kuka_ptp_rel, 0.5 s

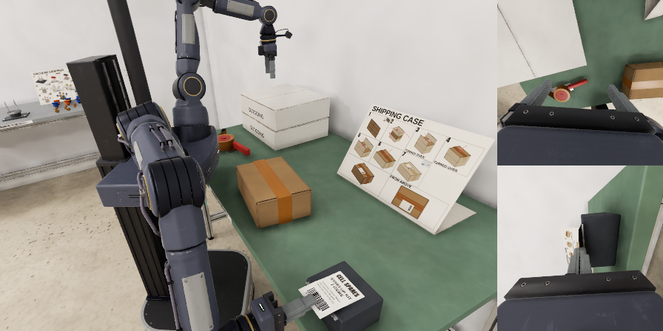R joints 56 74 -18 66 94 95 -67, 473 -492 82, 86 51 0, 0 0 -100, 0. L joints 34 4 13 97 -20 73 -3, 368 408 372, 0 0 -100, 21 -98 0, 110. Torso joints 585. Base. Camera 437 -879 621, -14 87 -48, 99 11 -9

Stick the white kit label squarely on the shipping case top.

R: PTP_REL {A1 0.97, A2 -5.79, A3 -0.86, A4 5.08, A5 -2.03, A6 2.04, A7 0.27}
